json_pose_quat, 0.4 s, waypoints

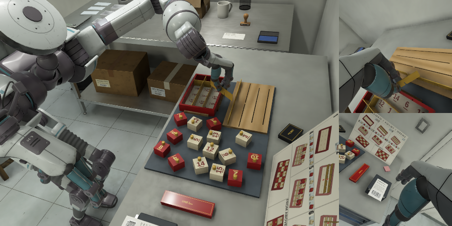R 590 -416 284, -1 0 -100, 100 0 -1, 119, tips 21 -14 152, 30 130 154, 6 130 155. L 761 274 97, 2 0 -100, -64 -77 -2, 0, tips 22 -49 153, 34 -67 154, 9 -67 154. Base. Camera 957 -644 765, -33 69 -65, 93 36 -9
{"right": {"position": [0.590, -0.416, 0.284], "rotation": [0.004, -0.707, -0.707, 0.003], "gripper": 0.119, "thumb": [0.021, -0.014, 0.152], "index": [0.030, 0.130, 0.154], "middle": [0.006, 0.130, 0.155]}, "left": {"position": [0.761, 0.274, 0.097], "rotation": [0.006, -0.941, 0.338, -0.010], "gripper": 0.000, "thumb": [0.022, -0.049, 0.153], "index": [0.034, -0.067, 0.154], "middle": [0.009, -0.067, 0.154]}, "base": [0.000, 0.000, 0.000]}

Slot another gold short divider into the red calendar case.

{"left": {"position": [0.701, 0.313, 0.091], "rotation": [0.019, -0.997, 0.078, 0.004], "thumb": [0.022, -0.055, 0.151], "index": [0.033, -0.065, 0.153], "middle": [0.008, -0.063, 0.152]}}
